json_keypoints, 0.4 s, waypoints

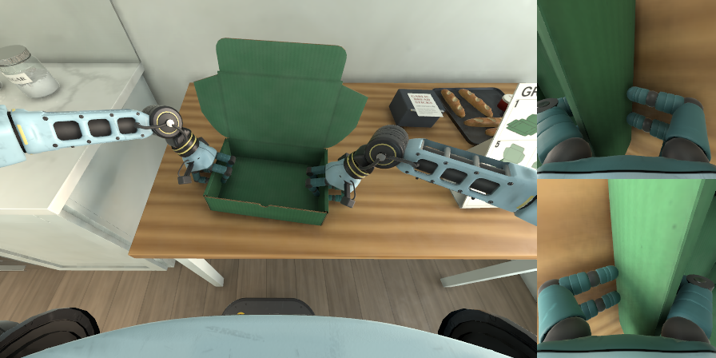R 423 -133 8, 6 43 -90, 15 89 44, 13, tips 19 -16 108, 19 13 107, -19 13 107, -19 -15 108. L 464 132 9, -7 -44 -90, 13 89 -44, 14, tips 19 8 107, 19 -22 109, -19 -21 108, -19 8 107. Base. Head 0 56. Camera 126 0 515, 56 0 -83, 0 -100 0
{"right": {"points": [415.2, -184.7, 115.6, 420.4, -147.5, 0.4, 425.3, -117.9, 15.1], "thumb": [18.6, -16.2, 107.7], "index": [18.6, 13.4, 106.8], "middle": [-18.6, 12.6, 106.9], "ring": [-18.6, -15.4, 107.7]}, "left": {"points": [471.9, 183.9, 116.4, 465.8, 146.4, 1.3, 461.2, 116.6, 16.2], "thumb": [18.6, 8.2, 107.3], "index": [18.6, -21.7, 108.7], "middle": [-18.6, -21.4, 108.4], "ring": [-18.6, 8.1, 107.1]}, "base": [0.0, 0.0, 0.000], "head": [0.002, 0.977]}

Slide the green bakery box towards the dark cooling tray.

{"right": {"points": [468.7, -217.5, 139.3, 472.4, -173.9, 27.2, 474.1, -156.0, 36.0], "thumb": [18.6, -13.2, 106.8], "index": [18.6, 9.3, 105.8], "middle": [-18.6, 7.4, 105.4], "ring": [-18.6, -11.0, 105.7]}, "left": {"points": [501.8, 154.1, 141.2, 497.8, 113.6, 27.5, 495.7, 89.2, 39.5], "thumb": [18.6, 4.1, 107.2], "index": [18.6, -19.5, 107.5], "middle": [-18.6, -18.0, 106.8], "ring": [-18.6, 3.2, 106.4]}, "base": [0.2, 0.0, 0.001]}
